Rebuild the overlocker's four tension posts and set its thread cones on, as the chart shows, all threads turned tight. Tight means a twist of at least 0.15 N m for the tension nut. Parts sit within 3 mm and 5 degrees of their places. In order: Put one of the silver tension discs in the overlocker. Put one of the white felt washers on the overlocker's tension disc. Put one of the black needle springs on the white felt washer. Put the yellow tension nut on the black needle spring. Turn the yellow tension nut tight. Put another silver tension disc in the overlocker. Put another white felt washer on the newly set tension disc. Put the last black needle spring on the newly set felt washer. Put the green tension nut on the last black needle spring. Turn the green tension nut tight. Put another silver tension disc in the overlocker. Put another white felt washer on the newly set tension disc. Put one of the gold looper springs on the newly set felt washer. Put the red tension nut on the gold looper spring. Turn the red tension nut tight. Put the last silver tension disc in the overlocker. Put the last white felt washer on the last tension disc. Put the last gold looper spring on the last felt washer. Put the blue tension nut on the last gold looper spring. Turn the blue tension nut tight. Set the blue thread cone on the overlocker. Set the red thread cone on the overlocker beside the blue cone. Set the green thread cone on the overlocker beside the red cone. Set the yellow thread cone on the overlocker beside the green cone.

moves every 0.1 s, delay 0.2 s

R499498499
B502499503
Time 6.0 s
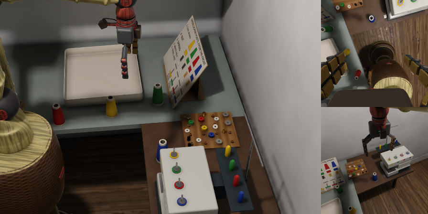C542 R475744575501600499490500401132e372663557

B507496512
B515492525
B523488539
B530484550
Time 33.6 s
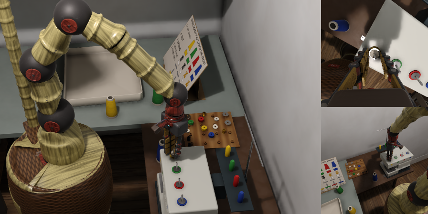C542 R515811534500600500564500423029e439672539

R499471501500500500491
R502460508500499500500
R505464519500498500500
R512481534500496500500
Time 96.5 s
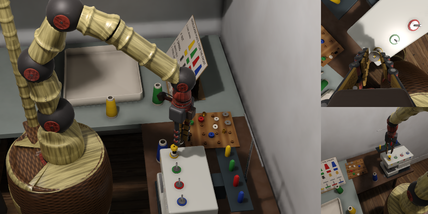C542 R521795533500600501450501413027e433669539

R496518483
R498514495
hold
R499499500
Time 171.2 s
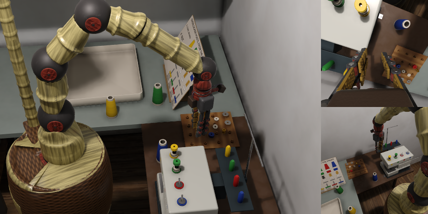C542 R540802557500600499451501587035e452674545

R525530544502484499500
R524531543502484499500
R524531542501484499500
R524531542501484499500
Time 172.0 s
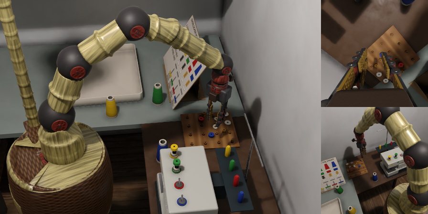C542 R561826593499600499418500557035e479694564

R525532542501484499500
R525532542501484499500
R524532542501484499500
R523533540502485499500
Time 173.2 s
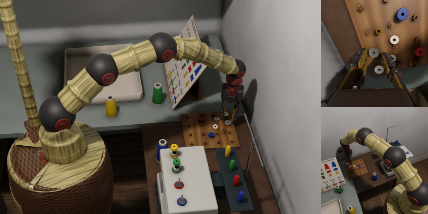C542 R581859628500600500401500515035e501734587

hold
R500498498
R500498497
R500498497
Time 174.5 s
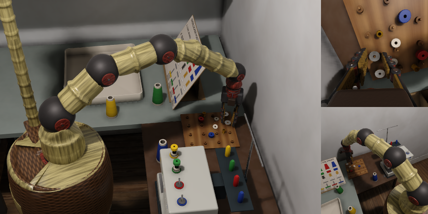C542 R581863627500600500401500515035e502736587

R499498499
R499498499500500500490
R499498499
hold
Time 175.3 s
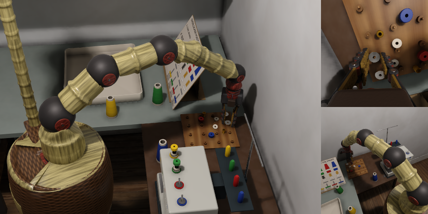C542 R581864627500600500401500515028e502737587

R499498499500500500497
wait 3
R500485499
R499472498
R496457492
R490454482
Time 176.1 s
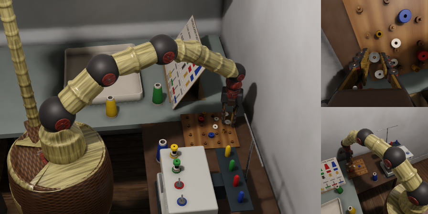C542 R581861627500600500401500515027e502736587

R486456470
R482464460
R479469455
R479469455
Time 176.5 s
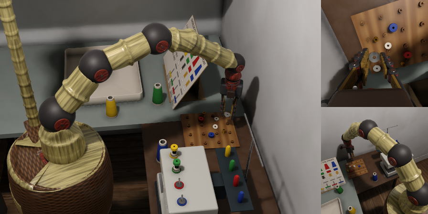C542 R577844619501600500401501515027e496721582

R478469455
R478469455
R478469456
R478468456
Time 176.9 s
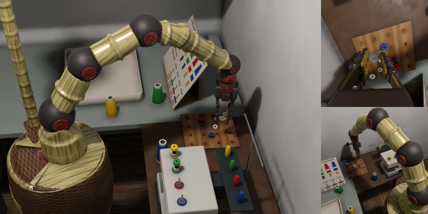C542 R569832601501600500401501515027e488705571

R478469456
R478469455
R478469455500499501500
R479469455
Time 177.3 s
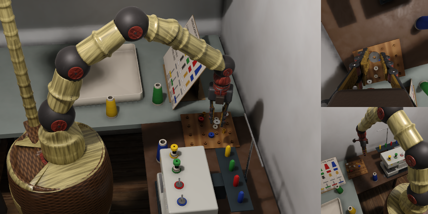C542 R560820584501600500401501515027e478692561

R478470455
R478472455
R477475454
R476479452
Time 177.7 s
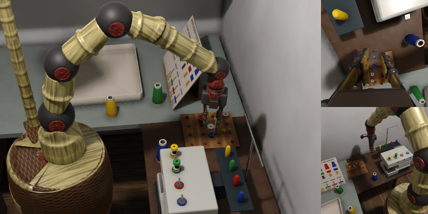C542 R552809566500600501401500515027e466682551

R476482450
R476484450
R476486450
R475487450
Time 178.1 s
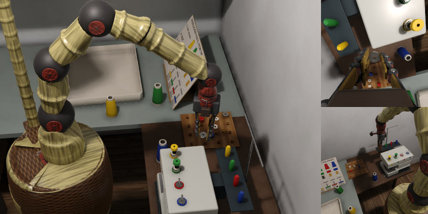C542 R543801546500600501401500515027e455676543

R474489449
R475490449
R475494449499499500500
R475497449
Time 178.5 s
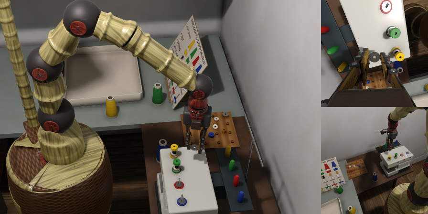C542 R533797526500600501401500515027e445672537

R475501451
R477506455
R484513470
R492518485
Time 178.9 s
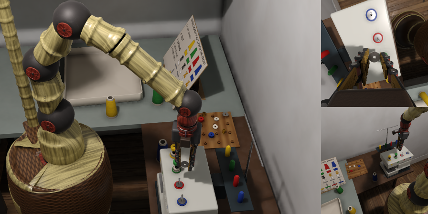C542 R523796506500600501401500514027e439671532

R497513496
hold
Re505498498
hold
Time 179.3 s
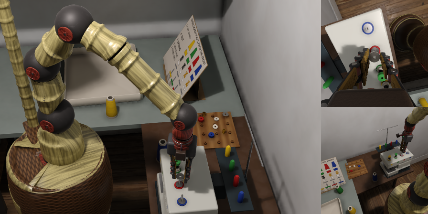C542 R521802499500600500401500514027e441672529

R498499500
hold
R499500501
R498501501
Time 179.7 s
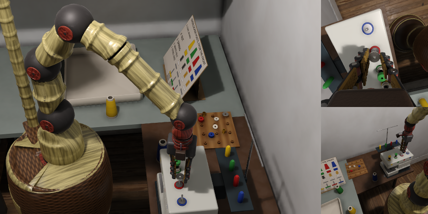C542 R520802499500600500401500514027e441671529

R497503501
R497505501
R498506500
R499508500
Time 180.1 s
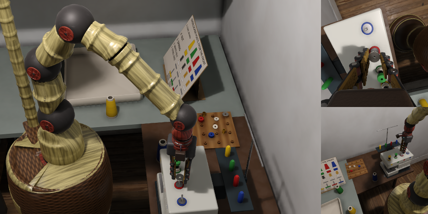C542 R520804500500600500401500514027e441672529

R499509500
R499511500
R499511500
R499512500
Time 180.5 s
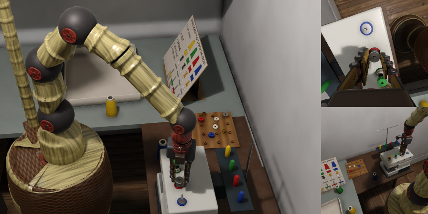C542 R520808500500600500401500514028e444673528

R499509500
R499506501
hold
hold
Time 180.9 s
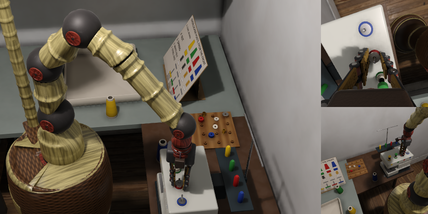C542 R520813500500600500401500514027e446674527

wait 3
R498498502
hold
hold
R498498501
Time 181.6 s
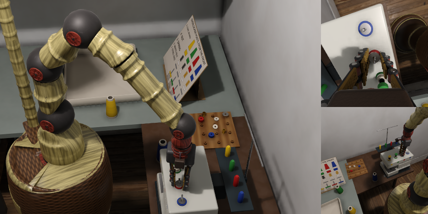C542 R520813500500600500401500514027e447675527

hold
hold
R498498501500500500509
hold
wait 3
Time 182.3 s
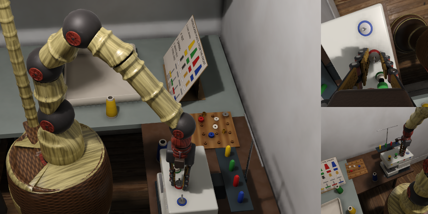C542 R520813500500600500401500514029e446674528

hold
R499499500
hold
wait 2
R499484500
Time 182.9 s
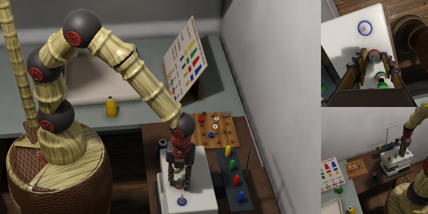C542 R520813500500600500401500514036e446674527

R499469501
R501455506500496499500
R503455515500490500492
R511468531500478500500
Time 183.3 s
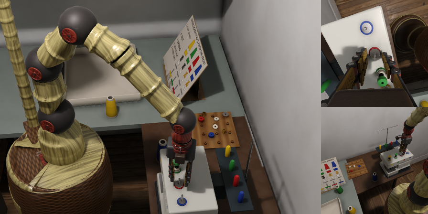C542 R520805500500600500401500513036e443673529

R518487546500466501500
R522499555501460501500
R522501557501459500500
R520502556502459499500
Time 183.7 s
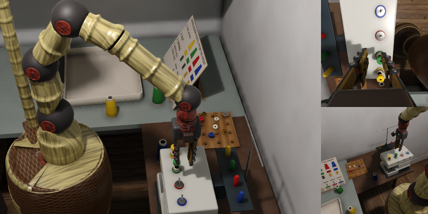C542 R525795514500600499402499479029e439670534

R519504555502459499500
R519508555501459500500
R520512555501459500500
R520516554501459499500
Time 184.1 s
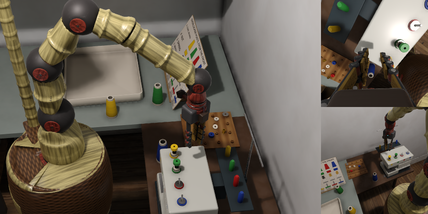C542 R534797536500600499429499429028e444671539

R520519553502459499500
R518523551502459500500
R518527549502459500500
R517531547501459499500
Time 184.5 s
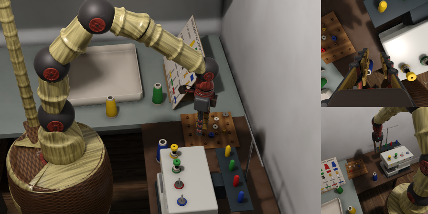C542 R542803558500600499479499402028e454675546

R516534546501459499500
R516535545501459499500
R516536544502459499500
R517536544502459499500
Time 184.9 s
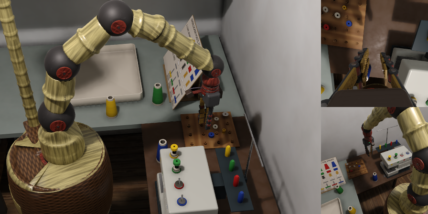C542 R550816577499600499535499406028e467683555

R516536544501459499500
R516536544501459499500
R516536544501459499500
R517536544502459500500
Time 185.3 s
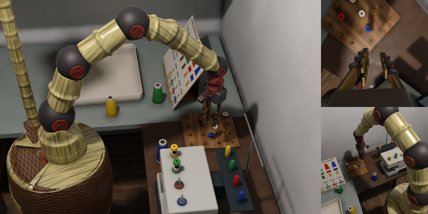C542 R557831595500600499580500440028e478694565

R517536544502459500500
R516537541501461499500
R514538537501465499500
R509534525501476499500
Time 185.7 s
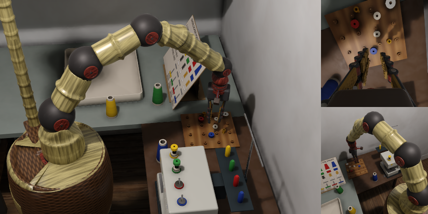C542 R564845613499600499600501492028e488709577

R504528511502488499500
R500516502
R499505499501499499500
hold
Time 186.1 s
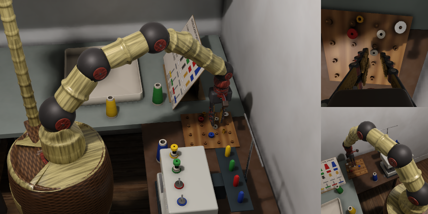C542 R567859622499600500598501521028e494722584

hold
hold
hold
R500499498
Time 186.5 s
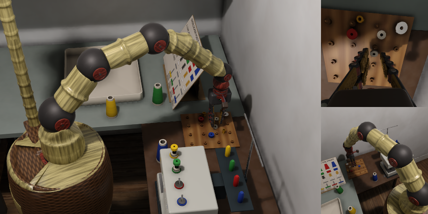C542 R567859622500600500598500521028e495723585

R501499497
hold
hold
hold
R497499499
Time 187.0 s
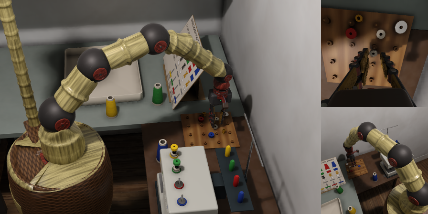C542 R568859622500600500598500521028e495723584

R496501500
R497505500
R499509500
R500511499
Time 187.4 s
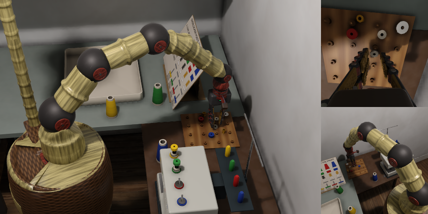C542 R567860622500600500598500521028e495723585

R500511498
R500506498
R499502498
hold
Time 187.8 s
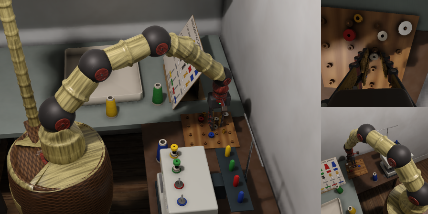C542 R567865622500600500598500521028e496726585

R499499499500500500491
hold
hold
R499498499
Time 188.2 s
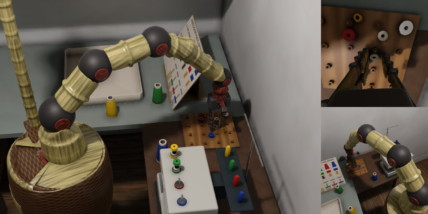C542 R567866622500600500598500521028e496727585

hold
hold
hold
R500498498
R500498497
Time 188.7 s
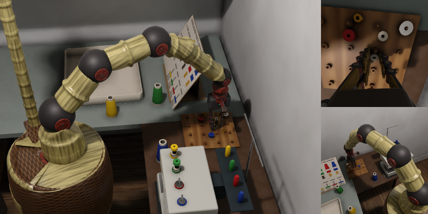C542 R567866622500600500598500521021e496727586

R500498496
R499498496500500500506
hold
hold
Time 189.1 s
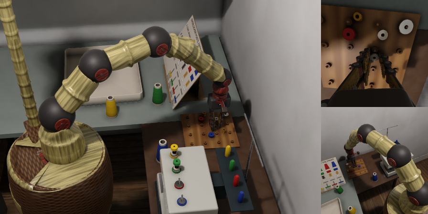C542 R567866622500600500598500521021e496727585

hold
hold
hold
hold
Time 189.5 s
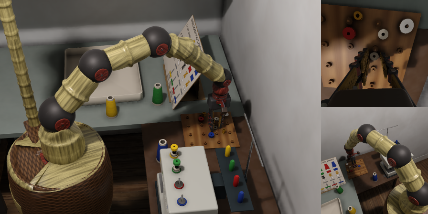C542 R567865621500600500598500521027e496726585

hold
R499499499501500500492
R499500500
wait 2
R499500499500500500500
hold
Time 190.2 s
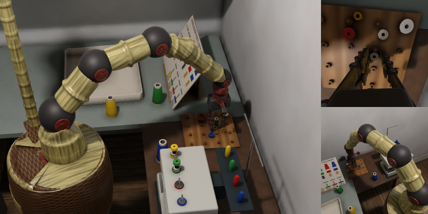C542 R567866622500600500598500521027e496727585

hold
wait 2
R499486499
R499471498
R498455494
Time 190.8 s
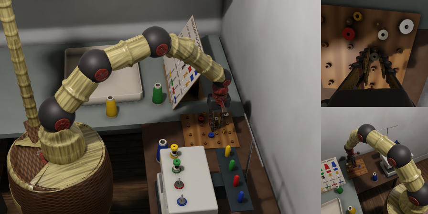C542 R567866622500600500598500521021e496727585

R494449486
R490452474
R486459463
R483465455500501501500
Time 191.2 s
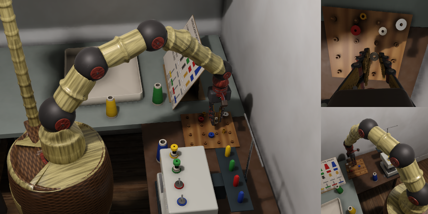C542 R566851619500600500598500521021e492716582

R483465454
R483465454
R483465455
R482466455
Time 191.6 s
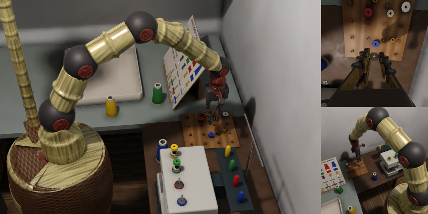C542 R560836603500600501598499520021e483701571

R482466455499501500500
R482465455
R483465455
R483466455
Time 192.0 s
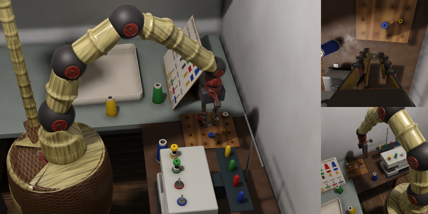C542 R553823585501600501598499520021e473689560

R482467454499501501500
R481470452
R481474451
R480479449
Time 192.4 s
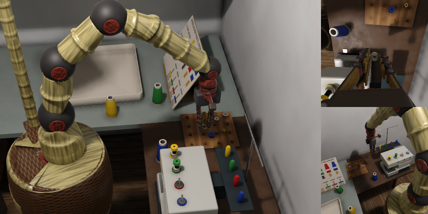C542 R546810567501600501598499519021e461680550

R480482448
R479484447500501501500
R479485447
R479487446
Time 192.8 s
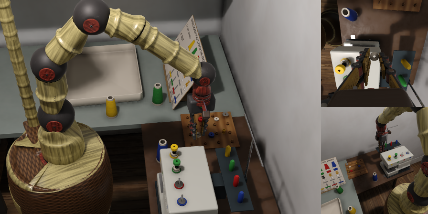C542 R538801547501600501598499519021e450674542

R479490446
R479493446
R479496447499501500500
R479500448
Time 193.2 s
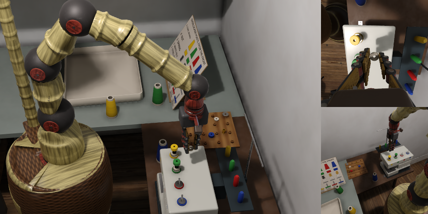C542 R530796525500600501598499518021e442671536

R481505452
R487512467
R493518483
R497514496
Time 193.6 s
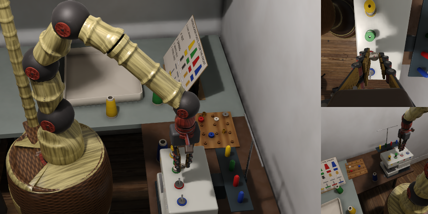C542 R522797504500600502599499517021e438670531

hold
hold
hold
R498498499
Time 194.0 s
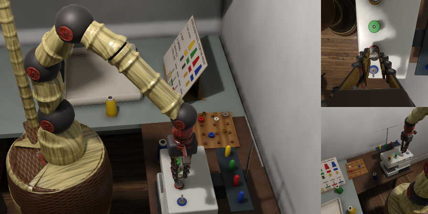C542 R520802500500600501599500517021e441672529

hold
hold
R498499501
hold
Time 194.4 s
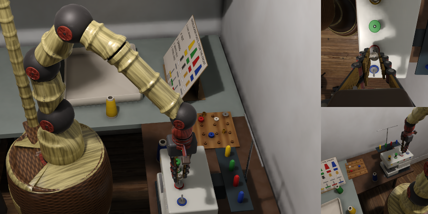C542 R520802500500600500599500517021e441672529

R498498501
hold
hold
hold
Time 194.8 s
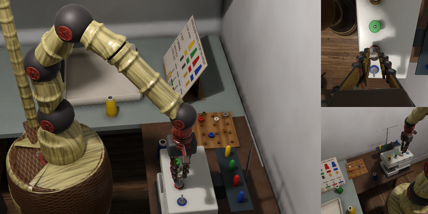C542 R520802500500600500599500517021e441672529

R499500501
R499501501
R499503501
R498505501
R498507501
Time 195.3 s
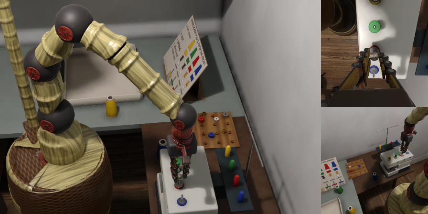C542 R520803500500600500599500517021e441672529

R498509500
R499509500
R498509500
R499509501
